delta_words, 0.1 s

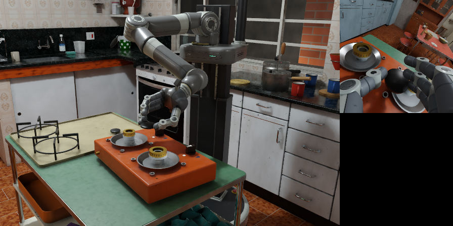R -61 374 1070, -60 39 -70, -80 -36 49, 32, tips 0 -31 175, 30 24 176, 0 24 176, -30 37 179. Base. Camera 545, 0 31 95, 100 -1 0

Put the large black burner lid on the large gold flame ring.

R right 14 up 7 near 49 ccw 5 close 15t500510497i500500500m500500500r500485497
